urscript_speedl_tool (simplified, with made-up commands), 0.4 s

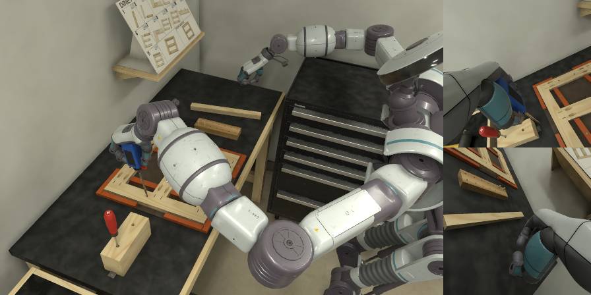R 158 1056 1673, -17 97 19, -91 -8 -40, 6, tips 24 38 132, 27 74 133, 9 54 92. L -236 818 864, 5 99 11, 95 -1 -32, 35, tips 16 -30 153, 29 -85 155, 7 -86 154. Base. Camera 1154, 2 66 75, 100 -3 0

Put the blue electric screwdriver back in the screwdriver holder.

right: speedl(in_tool([0.000, 0.000, 0.000, 0.00, 0.00, 0.00]), a=5)
right: rq_move(238)
right: set_thumb([0.000, -0.004, 0.004])
right: set_index([-0.002, 0.010, 0.004])
right: set_middle([0.000, -0.001, 0.004])
left: speedl(in_tool([-0.054, 0.046, -0.035, 0.03, -0.22, 0.10]), a=5)
left: rq_move(212)
left: set_thumb([0.000, 0.000, 0.000])
left: set_index([0.000, 0.000, 0.000])
left: set_middle([0.000, 0.000, 0.000])
set_base([0.000, 0.000, 0.000])
